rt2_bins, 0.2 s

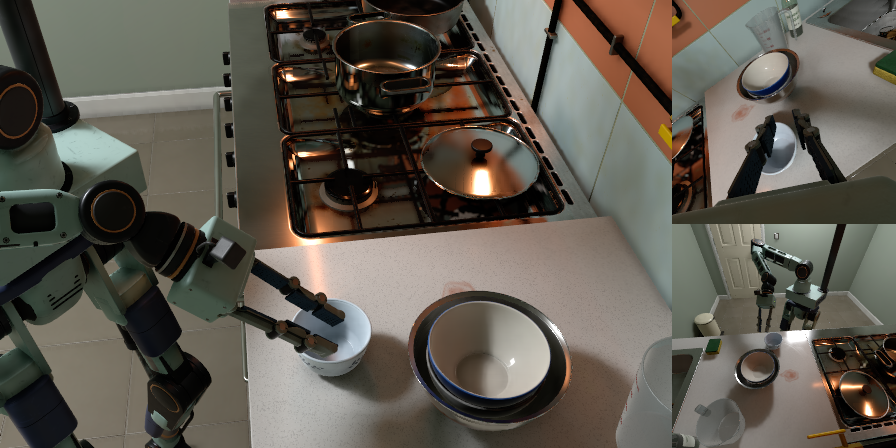R 534 69 1040, 68 42 -60, 42 -89 -15, 32. Camera 868 -337 1705, -44 58 -68, 79 61 0

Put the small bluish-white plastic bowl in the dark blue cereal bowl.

0 121 118 127 133 133 127 197
